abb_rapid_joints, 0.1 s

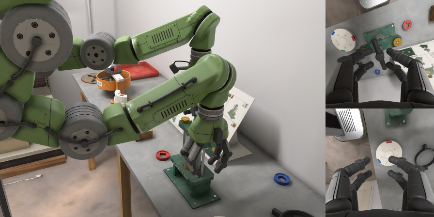R joints 11 -37 89 63 114 155 109, 422 -266 260, 0 0 -100, 99 -12 0, 38, tips 18 -27 146, 18 27 146, -18 27 146, -18 -27 146. L joints -30 17 70 26 119 149 39, 525 -62 323, 0 -1 -100, 34 94 -1, 28, tips 19 22 146, 18 -23 147, -18 -22 147, -18 23 147. Torso joints 816. Base. Camera 23 -776 756, 42 78 -46, 89 -46 2
T_ROB_R: MoveAbsJ [11.1,-36.5,89.4,62.7,113.7,155.1,109.3], vmax, fine, tool0;
T_ROB_R: g_MoveTo 38.4;
T_ROB_R: Set_thumb [18.2,-27.3,146.3];
T_ROB_R: Set_index [18.4,27.1,146.4];
T_ROB_R: Set_middle [-18.4,26.6,146.5];
T_ROB_R: Set_ring [-18.4,-26.6,146.5];
T_ROB_L: MoveAbsJ [-30.0,16.6,70.3,26.5,119.3,149.3,39.4], vmax, fine, tool0;
T_ROB_L: g_MoveTo 28.1;
T_ROB_L: Set_thumb [18.6,21.5,146.3];
T_ROB_L: Set_index [18.4,-22.5,146.5];
T_ROB_L: Set_middle [-18.4,-21.5,146.6];
T_ROB_L: Set_ring [-18.4,23.3,146.7];
Set_torso [815.8];
Set_base [0.0,0.0,0.0];

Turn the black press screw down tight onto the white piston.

T_ROB_R: Set_thumb [18.1,-27.7,146.2];
T_ROB_R: Set_index [18.4,27.8,146.4];
T_ROB_R: Set_middle [-18.4,26.9,146.3];
T_ROB_R: Set_ring [-18.4,-26.6,146.3];
T_ROB_L: MoveAbsJ [-28.8,18.6,73.7,22.2,116.8,152.3,35.7], vmax, fine, tool0;
T_ROB_L: g_MoveTo 48.9;
T_ROB_L: Set_thumb [18.9,33.2,146.4];
T_ROB_L: Set_index [18.4,-32.8,146.5];
T_ROB_L: Set_middle [-18.4,-33.2,146.7];
T_ROB_L: Set_ring [-18.4,32.7,146.8];
Set_base [0.0,-0.1,0.0];
